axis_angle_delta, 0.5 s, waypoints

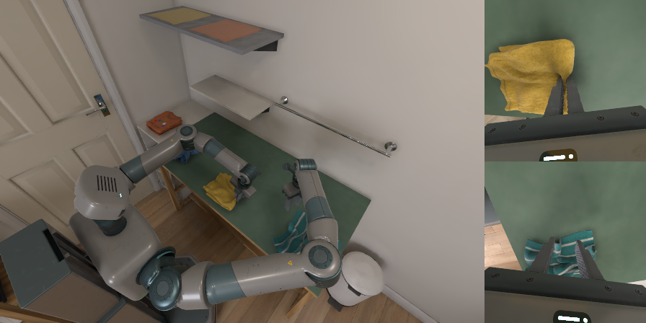R 637 -328 135, 0 0 -100, 94 -35 0, 45. L 554 -62 20, 0 25 -97, 0 -97 -25, 8. Base. Camera 75 -496 995, 52 44 -73, 66 -75 2

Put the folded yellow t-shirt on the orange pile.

right position: 0.0 0.0 0.0
left position: 0.0 0.3 -0.1; rotation: 0.46 0.87 -0.16 0.1; gripper: 0.6
base: 0.0 0.0 0.0
